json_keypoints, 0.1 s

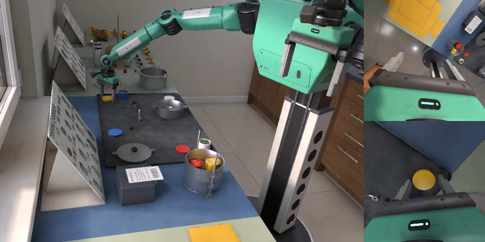R 457 -798 778, 0 0 -100, 36 -93 0, 72. L 532 330 1287, 0 0 -100, 0 -100 0, 110. Base. Camera 1168 691 1504, -57 -68 -46, -80 60 10
{"right": {"points": [456.8, -798.6, 897.9, 440.5, -755.2, 778.0, 473.9, -841.3, 777.8]}, "left": {"points": [531.9, 330.2, 1406.8, 531.8, 264.7, 1287.1, 531.9, 394.7, 1286.5]}, "base": [0.0, 0.0, 0.000]}

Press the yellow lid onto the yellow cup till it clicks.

{"right": {"points": [456.7, -798.8, 898.2, 440.4, -755.5, 778.3, 473.7, -841.6, 778.2]}, "left": {"points": [531.7, 330.6, 1406.8, 531.7, 265.0, 1287.1, 531.7, 395.0, 1286.5]}}
